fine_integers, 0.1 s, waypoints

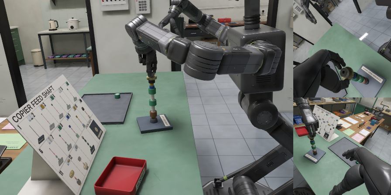R 375 -193 338, -16 39 -91, 92 39 0, 96, tips 15 -12 123, 21 106 124, 4 106 125, -13 107 122, -28 104 102. L 452 130 247, 0 -1 -100, 15 99 -1, 34, tips 15 -22 124, 24 -72 125, 6 -72 125, -10 -40 66, -22 -39 59. Base. Camera 364 1199 540, 10 -93 -35, -99 -8 -6
37504,-19300,33775,-15188,-23060,-3361,9600,1496,-1205,12306,2110,10565,12424,396,10633,12532,-1253,10669,12163,-2814,10436,10223,45215,13039,24723,2314,31326,-93,3447,1474,-2222,12410,2372,-7170,12489,624,-7167,12550,-982,-4037,6573,-2163,-3949,5926,0,0,0

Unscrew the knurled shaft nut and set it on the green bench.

37477,-19307,33780,-15187,-23051,-3365,9600,1492,-1200,12307,2112,10562,12425,393,10631,12533,-1256,10666,12164,-2816,10434,10224,45242,13061,24687,2263,31340,-61,2328,1478,-2782,12435,2374,-6683,12522,622,-6499,12552,-987,-4028,6526,-2144,-3952,5935,41,-67,-7
